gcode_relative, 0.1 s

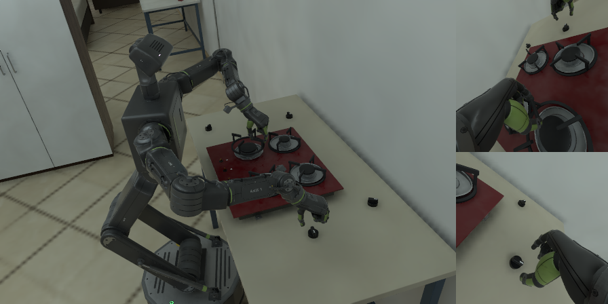R 553 -358 75, 0 0 -100, 99 10 0, 39, tips 15 10 125, 15 84 125, 6 43 74, -10 40 66, -22 39 60. L 402 85 132, -2 1 -100, -86 50 3, 27, tips 15 -17 124, 15 -72 125, 6 -45 63, -10 -43 56, -22 -42 51. Base. Camera 374 -1249 983, -7 83 -56, 99 0 -11

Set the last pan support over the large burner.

T1 G91 G1 X0.0 Y0.0 Z0.0 A0.0 B0.0 C0.0 S39.4
T2 G91 G1 X0.1 Y0.5 Z-0.2 A0.0 B0.0 C0.0 S12.1
